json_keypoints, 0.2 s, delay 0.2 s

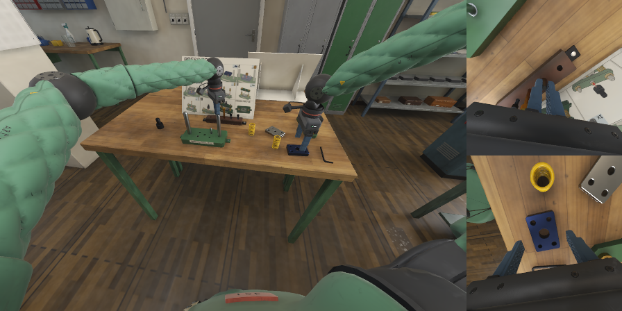R 577 -400 918, 0 0 -100, 96 -29 0, 76. L 899 -100 913, 0 0 -100, 97 26 0, 9. Camera 144 -22 1315, 71 -15 -69, -21 -98 0
{"right": {"points": [577.6, -400.1, 1037.8, 531.6, -385.4, 917.9, 623.4, -413.6, 917.7]}, "left": {"points": [898.7, -100.5, 1033.0, 912.7, -96.6, 913.0, 885.0, -104.1, 913.0]}}

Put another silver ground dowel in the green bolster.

{"right": {"points": [577.8, -400.0, 1037.7, 531.8, -385.3, 917.8, 623.5, -413.6, 917.5]}, "left": {"points": [880.0, -85.8, 1067.0, 889.9, -84.0, 947.0, 870.2, -87.2, 947.0]}}
